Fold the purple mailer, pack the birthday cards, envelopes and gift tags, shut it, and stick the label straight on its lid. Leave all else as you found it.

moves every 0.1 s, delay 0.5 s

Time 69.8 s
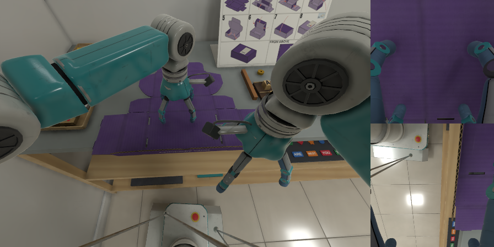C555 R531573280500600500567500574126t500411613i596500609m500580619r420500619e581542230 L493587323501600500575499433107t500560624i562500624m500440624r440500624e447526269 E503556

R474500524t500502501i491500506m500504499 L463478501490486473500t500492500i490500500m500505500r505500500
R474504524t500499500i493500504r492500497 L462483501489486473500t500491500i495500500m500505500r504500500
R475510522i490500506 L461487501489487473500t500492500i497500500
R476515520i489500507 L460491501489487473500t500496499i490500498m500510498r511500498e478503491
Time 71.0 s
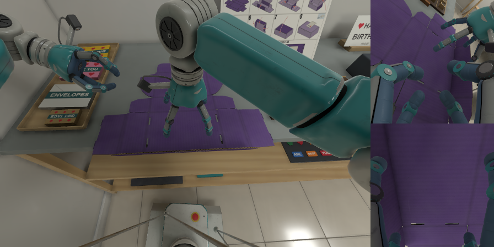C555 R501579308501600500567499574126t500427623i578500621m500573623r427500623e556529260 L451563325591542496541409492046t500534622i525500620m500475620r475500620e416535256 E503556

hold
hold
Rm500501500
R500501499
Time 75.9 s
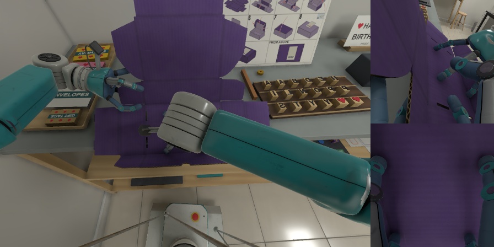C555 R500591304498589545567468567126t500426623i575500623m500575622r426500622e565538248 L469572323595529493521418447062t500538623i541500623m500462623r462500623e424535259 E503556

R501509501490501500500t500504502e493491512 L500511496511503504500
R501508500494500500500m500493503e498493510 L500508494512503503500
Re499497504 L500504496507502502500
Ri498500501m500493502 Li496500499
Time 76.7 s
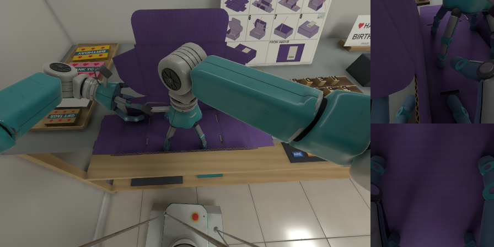C555 R500594305500600500566500575126t500426623i574500622m500574623r426500623e555529261 L468585323591541496523442422062t500538623i537500623m500462623r462500623e424535258 E503556

L500507497505502501500
Rm500493503 L500508497506502501500
L499507497505502501500
Ri497500502 L499507498503501500500
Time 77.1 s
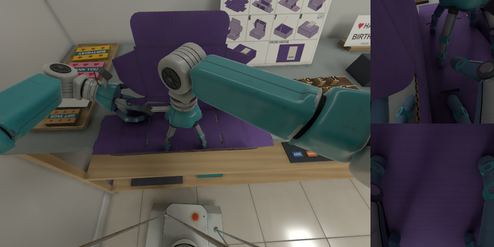C555 R500594306500600500566500575126t500426623i574500622m500574622r426500622e555529261 L468585322591542497523444421062t500538623i537500623m500462623r462500623e424535258 E503556

Rt500505502 L500506499r494500501
Li494500499r492500501
Li493500499r490500502
R502502499t500508502i492500501m500492502r509500503 Lr488500502
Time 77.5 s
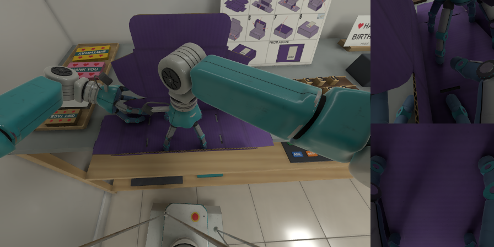C555 R500594306500600500566500575126t500426622i574500622m500574622r426500622e555529261 L468587322591542498521450416062t500538623i539500623m500462623r466500622e424536257 E503556

R505482499500498500500t500514501i486500500m500488501r512500501 L500505499501500500500r487500502
R509461500501496500500m500487500r514500500 Lr486500501
R518450502502495500500t500508499i490500499m500490499r510500499 Lr486500501
R528453503501495500500t500505499i496500499m500491499r508500499 L500506499i493500499r485500501
R538463506501495499500t500505500i495500500m500496500e535498506 Lr484500501
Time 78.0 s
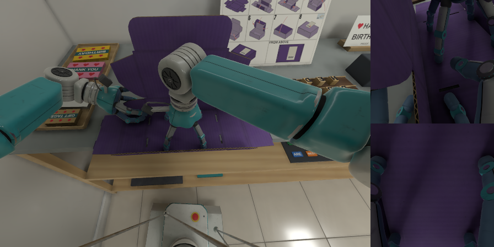C555 R500594306500600500566500575126t500426622i574500623m500574623r426500622e555529261 L468587322591542497521451415062t500538623i539500623m500462623r469500622e423536257 E503556

R546474508501495499500t500502500i498500500r501500500e540497504 Lr483500501
R551485509501495500500t500509501i476500499m500478499r522500499e542498500 Lr482500501
R553493510500495500500t500499500i498500500m500498500r501500500 Li493500500
R553500511500495500500t500505500i493500500m500493500r507500500 Lr482500500
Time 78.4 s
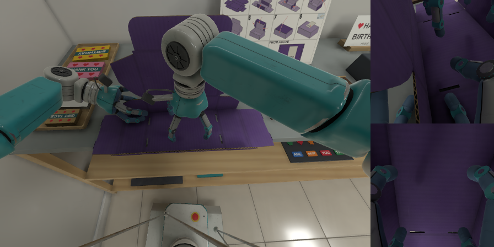C555 R504581306500600502563499578106t500440623i560500623m500559623r441500623e562529262 L468587322590543497521451415062t500538623i538500623m500462623r468500623e424536257 E503556

R553504513501495500500t500498499i509500500m500509500r491500500 Lr481500500
R553508513501495499500
R549509513501495499500t500498500 Lr480500500
R539509511501496500500 Li495500499
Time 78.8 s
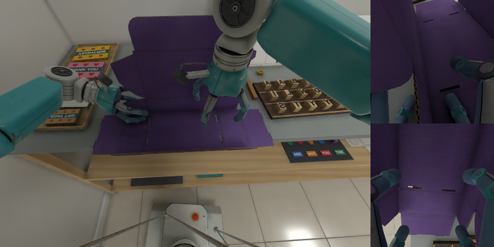C555 R523569309500600503557497582091t500446623i551500623m500551623r449500623e578529263 L468587322590543497521451416062t500538623i538500623m500462623r466500623e424536257 E503556

R527507508 Lr480500499
R514503504 Lr480500499
L499507498i496500499r479500499
hold
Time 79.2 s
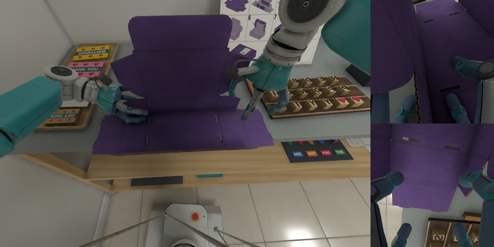C555 R546570314500600504550496586090t500447623i551500623m500551624r449500623e595527260 L468586322590543498521451416062t500538623i537500623m500462623r465500623e423536257 E503556

hold
Li497500499r479500499
hold
R499500501 Li498500500r478500499
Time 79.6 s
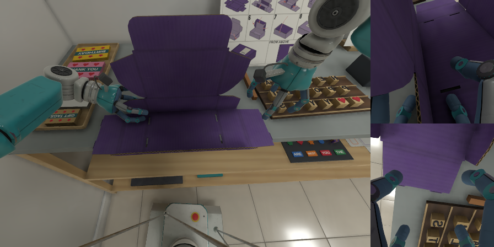C555 R559574317500600505547495588094t500446623i553500623m500553623r446500623e602525257 L468586322590543498521451416062t500538623i536500623m500462623r465500623e423536257 E503556

R499500502 Li498500500
hold
Li498500500
Lr477500499
hold
R499502507499498500500 Li499500500
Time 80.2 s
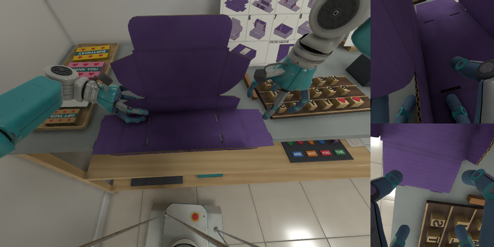C555 R559574317500600505547495588094t500446623i554500623m500553623r446500623e602525257 L468586322590543497521451416062t500538623i536500623m500462623r464500623e424536257 E503556

R498507518498495499500
R497510525497493499500
R497511527497493500500 Lr476500498
R491516521497495500500
R483524513
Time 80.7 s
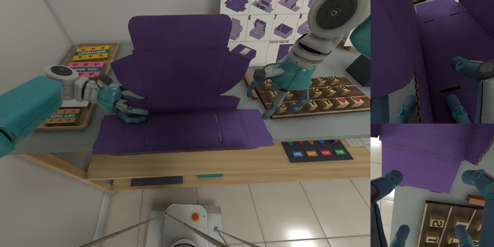C555 R559574317500600505547495588094t500446623i554500623m500553623r446500623e602525258 L468586322590543498521451416062t500538623i537500623m500462623r464500623e424536257 E503556

R484521499500499500500
R493511483 Li499500500
R497503473 Li500500501r476500498
R494500470e512509481
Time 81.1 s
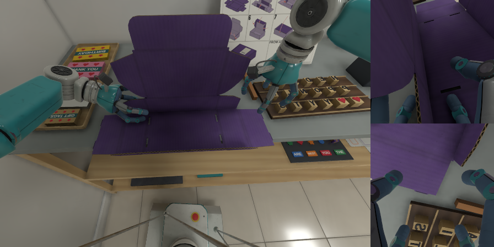C555 R558578326500600501539499592094t500446623i554500623m500553623r446500623e597522265 L468586322590543498521451416062t500538623i537500623m500462623r464500623e424536257 E503556

R486500473501499500500e507508485 Lr476500498
R480500478503497500500 Li500500499r475500499
R475500485504497500500 Li500500499
R471500491504498500500
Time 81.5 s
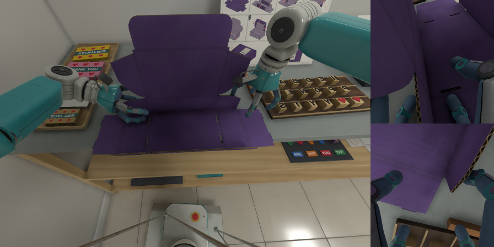C555 R552586326500600500537500593094t500446623i554500623m500553623r446500623e591523266 L469586322590543498521450416062t500538623i537500623m500462623r464500623e424536257 E503556

R470500498504500500500
R470500505505503500500
R472500511505509501500
R474501514505517502500
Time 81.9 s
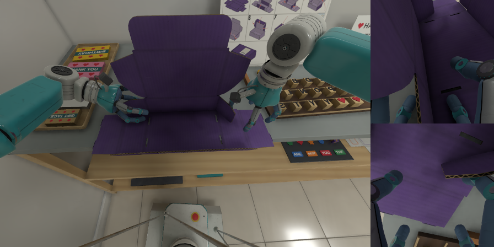C555 R547586315500600503536498593094t500446623i554500623m500553623r446500623e594527259 L468586322590543497521451416062t500538623i537500624m500462623r463500623e424536257 E503556

R488494505503516502500i502500500
R506482488
R517471480501503501500i502500500 Li500500501
R517464482500503501500
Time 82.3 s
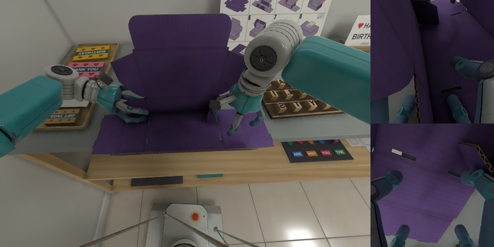C555 R535587314500600509536491593094t500446623i553500623m500553623r446500623e587530259 L468586322590543497521451416062t500538623i538500623m500462623r462500624e424536257 E503556

R519470480500504500500
R524484473500505500500i499500500
R527496466500506501500i499500500e528505470
R525501463501505501500
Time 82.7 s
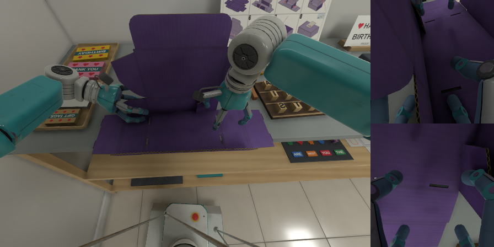C555 R530584314500599514553488584094t500446623i554500623m500553623r446500623e583531258 L469586322590543497521450416062t500538623i538500623m500462623r463500624e424536257 E503556

R520503461502504500500 Li500500499
R516505459504504500500 Lr477500498
R513506458505504501500
R512506456505504501500
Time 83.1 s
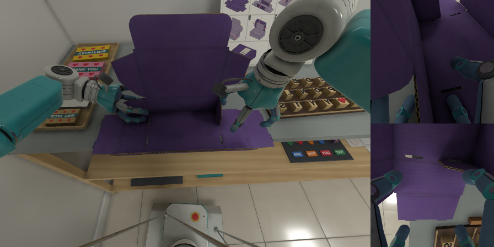C555 R539572305499599515558488581094t500446623i554500623m500553623r446500623e592533250 L469586322590543497521450416062t500538623i538500624m500462623r463500624e424536257 E503556

R507514461506503501500
R500527470509502501500e510496457
R498534485512500500500e505496468
R500534503513500500500e501498481
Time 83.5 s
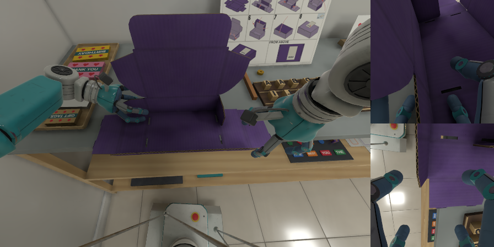C555 R548573288499598519564486576094t500446623i554500623m500553623r446500623e603535234 L468586322590543498521451416062t500538623i538500623m500462623r463500624e424536257 E503556

R501533514513500501500
R501532517513500501500 Li500500501r476500499
R501521520508500501500
R502502528502500500500
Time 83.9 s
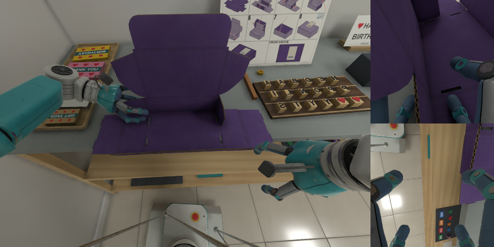C555 R551580272499596529567480571094t500446623i554500623m500553623r446500623e609534214 L468586322590543497521451416062t500538623i538500623m500462623r463500623e424536257 E503556

R499490534495500500500e498503537
R491487534487500499500
R482487530482500499500
R475488524479500499500
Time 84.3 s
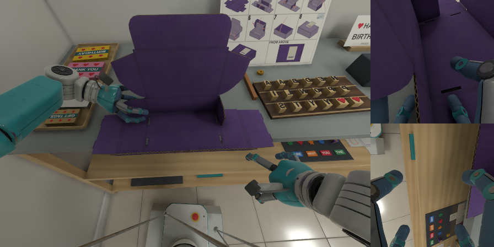C555 R552595275498588547567466566094t500446623i554500623m500553623r446500623e608534207 L468586322590543497521451416062t500538623i538500623m500462623r463500623e424536257 E503556

R470488515476500499500i502500500
R467487507474500499500 Li500500499r477500498
R467488497477500499500i502500499
R470492487483499499500
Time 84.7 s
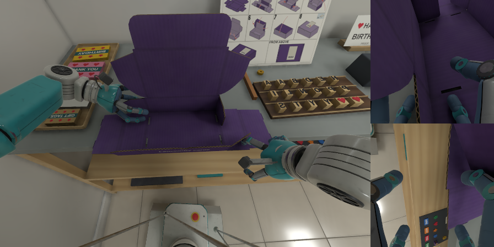C555 R551594288499591541567470568094t500446623i553500623m500553623r446500623e606536220 L468586322590543498521451416062t500538623i538500624m500462623r462500624e423536257 E503556

R476498479489499499500e481502505
R482503474493500500500i502500500e489504495
R489505478496501500500 Li499500500
R495504487
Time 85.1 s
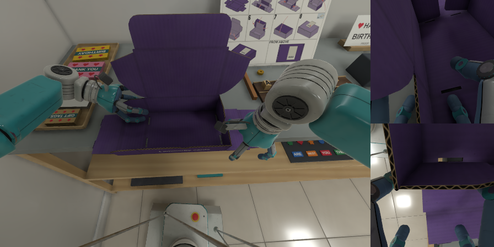C555 R539589294500600508567494574094t500446623i553500624m500553623r446500623e592537241 L468586322590543498521451416062t500538623i538500623m500462623r462500624e424536257 E503556

R502499502501500500500
R508496514504499500500i499500500
R512494521505500500500
R514493523505500500500i498500500 Li499500501
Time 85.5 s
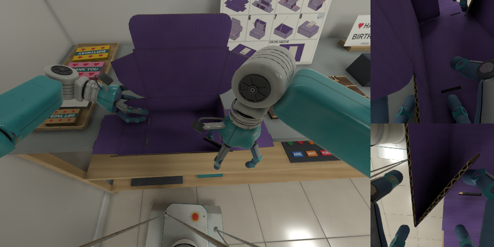C555 R528588286501599489567507574094t500446623i555500623m500553623r446500623e583538245 L468586322590543497521451416062t500538623i538500623m500462623r463500624e424536257 E503556

R517496518509500501500
R522501509514500501500
R526505503517500501500
R526505502518500501500 Li499500500
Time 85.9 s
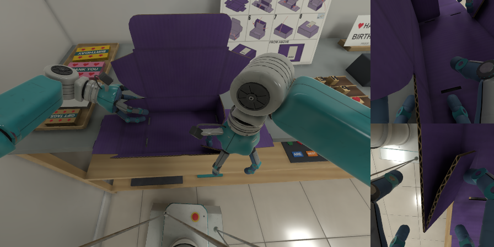C555 R529588285501600491567506574094t500446623i556500623m500553623r446500623e583538244 L468586322590543497521451416062t500538623i538500623m500462623r463500624e424536257 E503556

R522497498513500500500
R514486491e519495488
R507484492
Li499500499
